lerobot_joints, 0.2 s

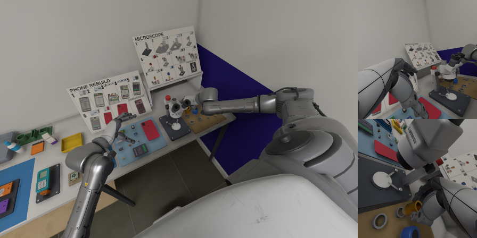R joints 29 68 -61 98 33 -22 17, 645 -396 90, 27 -16 -95, 74 66 10, 26, tips 15 27 134, 26 68 135, 6 71 135, -11 44 63. L joints 11 15 -33 122 25 -47 25, 552 -31 222, 19 -65 -73, -80 33 -50, 104, tips 9 10 133, 25 -112 135, 7 -113 135, -11 -113 131. Torso joints 887. Base. Head -29 50. Camera 123 -40 741, 56 -31 -77, -49 -87 0
{"right_j1.pos": 29.5, "right_j2.pos": 67.7, "right_j3.pos": -60.8, "right_j4.pos": 98.5, "right_j5.pos": 33.3, "right_j6.pos": -22.0, "right_j7.pos": 17.1, "right_grip.pos": 25, "right_thumb_x.pos": 14.8, "right_thumb_y.pos": 27.3, "right_thumb_z.pos": 133.9, "right_index_x.pos": 25.7, "right_index_y.pos": 67.8, "right_index_z.pos": 135.4, "right_middle_x.pos": 6.5, "right_middle_y.pos": 70.7, "right_middle_z.pos": 135.2, "right_ring_x.pos": -10.5, "right_ring_y.pos": 44.4, "right_ring_z.pos": 62.7, "left_j1.pos": 10.5, "left_j2.pos": 14.6, "left_j3.pos": -33.3, "left_j4.pos": 122.0, "left_j5.pos": 24.7, "left_j6.pos": -46.9, "left_j7.pos": 25.0, "left_grip.pos": 100, "left_thumb_x.pos": 8.8, "left_thumb_y.pos": 9.9, "left_thumb_z.pos": 133.1, "left_index_x.pos": 24.9, "left_index_y.pos": -112.5, "left_index_z.pos": 134.8, "left_middle_x.pos": 6.5, "left_middle_y.pos": -112.5, "left_middle_z.pos": 135.3, "left_ring_x.pos": -11.4, "left_ring_y.pos": -113.2, "left_ring_z.pos": 131.3, "t1.pos": 887.2, "forward.pos": 0.0, "left.pos": 0.0, "turn_left.pos": 0.0, "pan.pos": -29.1, "tilt.pos": 50.0}

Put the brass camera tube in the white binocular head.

{"right_j1.pos": 32.7, "right_j2.pos": 72.9, "right_j3.pos": -62.0, "right_j4.pos": 104.1, "right_j5.pos": 37.4, "right_j6.pos": -23.1, "right_j7.pos": 16.6, "right_grip.pos": 10, "right_thumb_x.pos": 15.8, "right_thumb_y.pos": 48.3, "right_thumb_z.pos": 127.9, "right_index_x.pos": 23.7, "right_index_y.pos": 57.3, "right_index_z.pos": 132.3, "right_middle_x.pos": 6.5, "right_middle_y.pos": 61.2, "right_middle_z.pos": 131.2, "right_ring_x.pos": -10.5, "right_ring_y.pos": 45.1, "right_ring_z.pos": 60.7, "left_j1.pos": 10.5, "left_j2.pos": 14.6, "left_j3.pos": -33.3, "left_j4.pos": 122.0, "left_j5.pos": 24.7, "left_j6.pos": -46.9, "left_j7.pos": 25.0, "left_grip.pos": 100, "left_thumb_x.pos": 8.8, "left_thumb_y.pos": 9.9, "left_thumb_z.pos": 133.1, "left_index_x.pos": 24.9, "left_index_y.pos": -112.5, "left_index_z.pos": 134.8, "left_middle_x.pos": 6.5, "left_middle_y.pos": -112.5, "left_middle_z.pos": 135.3, "left_ring_x.pos": -11.4, "left_ring_y.pos": -113.2, "left_ring_z.pos": 131.3, "t1.pos": 887.3, "forward.pos": 0.0, "left.pos": 0.0, "turn_left.pos": 0.0, "pan.pos": -28.9, "tilt.pos": 50.0}
